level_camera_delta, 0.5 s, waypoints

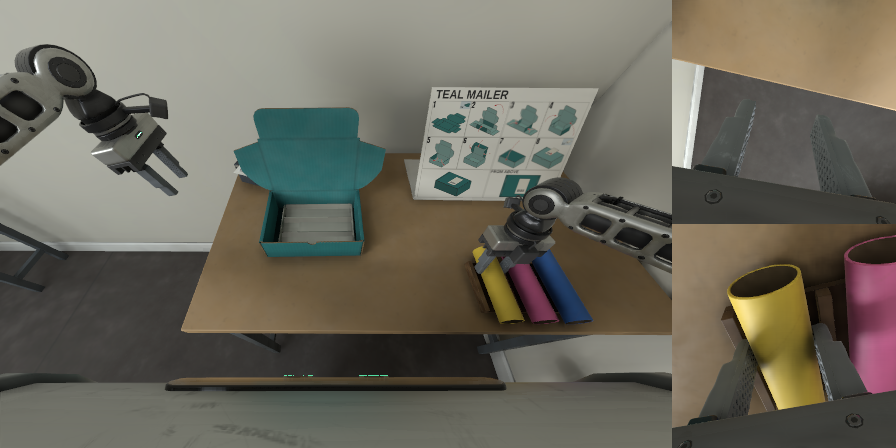R 370 496 220, 0 98 -18, 100 0 -1, 43. L -345 340 350, 21 98 -1, 1 -1 -100, 44. Base. Head 0 55. Camera 534, 0 82 57, 100 0 0

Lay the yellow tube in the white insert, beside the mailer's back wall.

R494452500500500500493 L500500500500498500500 B500500500
